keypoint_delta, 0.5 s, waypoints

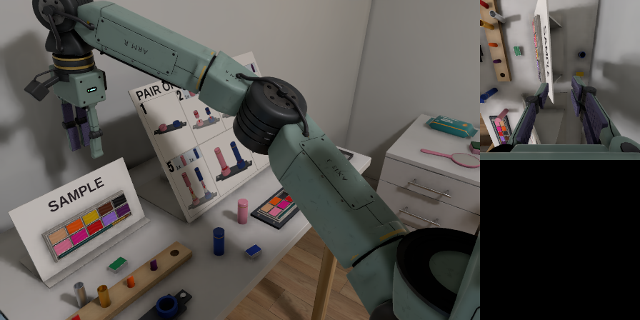R -282 340 629, -4 100 2, -78 -5 62, 41. Base. Camera 529, 1 51 86, 100 -2 0

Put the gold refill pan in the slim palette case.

R460584557495503507489496513 B500500500
